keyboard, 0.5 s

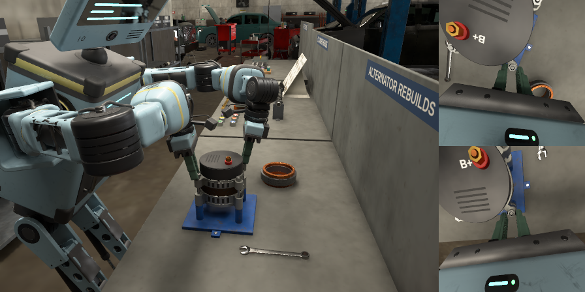R -76 397 775, 21 98 -1, -5 0 -100, 19. L 70 395 867, -21 98 1, 5 0 100, 19. Base. Camera 1397, -1 38 92, 100 2 0

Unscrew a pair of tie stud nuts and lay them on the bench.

R> q3 x18 L> w1 q3 x17
